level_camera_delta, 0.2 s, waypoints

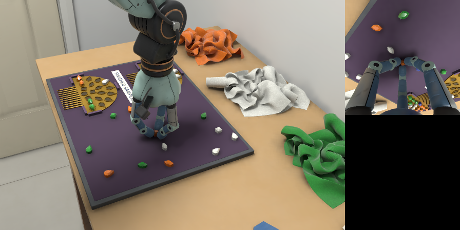R -16 504 564, 0 100 0, -72 0 70, 10, tips 0 -13 146, 11 7 146, -12 7 146. Base. Camera 1335, 2 63 77, 100 -3 0

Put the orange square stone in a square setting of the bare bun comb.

R497487503500500500490t500502499i497498498m502499499 B501501500
